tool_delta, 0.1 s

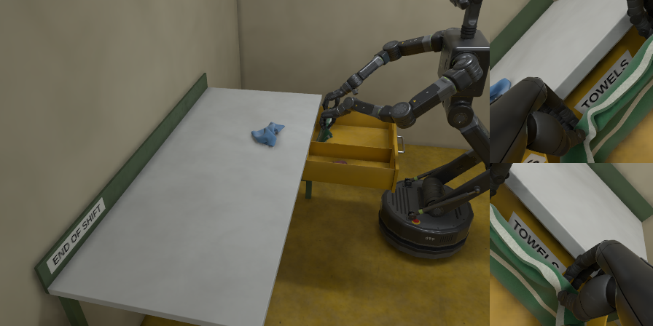R 445 1158 2238, -19 98 -1, -98 -19 -5, 8, tips 18 36 124, 22 60 126, 4 59 125, -13 54 122, -28 54 109. L 397 1158 2056, -16 98 10, 83 18 -53, 3, tips 17 -33 125, 16 -53 126, 3 -50 127, -13 -47 121, -27 -49 109. Base. Camera 1932, -3 56 83, 100 5 0

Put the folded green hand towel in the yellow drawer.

R510463532494500500492t499520492i498486495m500493497r500499500l500500500 L509537532507500500498t501475491i503516494m501508495r500500500l500500500 B500500500
